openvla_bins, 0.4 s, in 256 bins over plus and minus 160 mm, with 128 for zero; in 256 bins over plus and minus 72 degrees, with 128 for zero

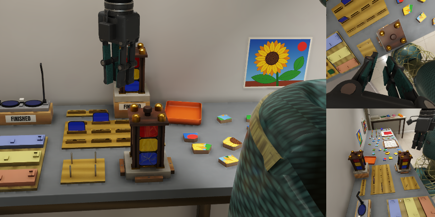R -102 -75 1058, -4 92 39, 80 26 -54, 25. Base. Camera 1426, 3 -92 -40

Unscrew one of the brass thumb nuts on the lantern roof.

143 119 161 126 201 159 58 128 128 128
